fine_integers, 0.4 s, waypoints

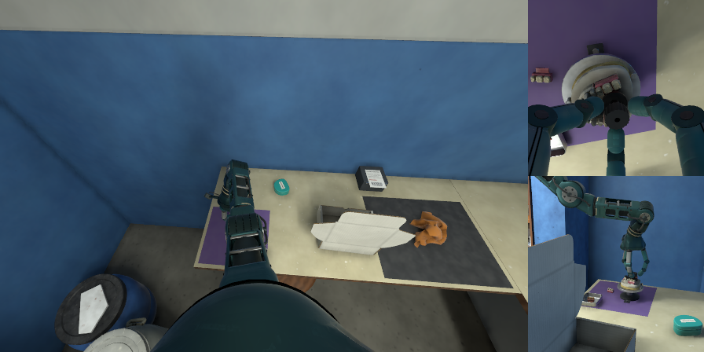R 565 68 956, 9 -10 -99, 67 -73 14, 29, tips 0 -23 152, 20 11 153, -20 11 152. Base. Camera 107 -7 1735, 64 -6 -77, -9 -100 0
56507,6825,95617,28041,10942,743,2925,0,-2302,15241,1989,1148,15253,-1973,1139,15229,0,0,0

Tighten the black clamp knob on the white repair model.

56459,6791,95750,20396,22686,1427,2938,0,-2239,15176,1965,1119,15247,-1951,1111,15223,74,0,2
